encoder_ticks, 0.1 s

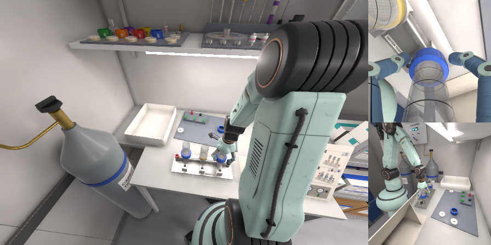R joints 36 14 138 6 24 56, 260 -192 110, 1 0 -100, -14 -99 0, 65, tips 0 -41 147, 35 20 146, -36 20 147. Torso joints 318. Base. Camera 40 170 724, 63 -35 -69, -48 -87 0
2459,2212,3617,2120,2321,2687,65,0,-41,147,35,20,146,-36,20,147,318,0,0,2048

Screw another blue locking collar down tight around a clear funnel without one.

2460,2212,3616,2124,2323,2391,66,0,-40,146,35,21,146,-35,20,146,318,0,0,2048
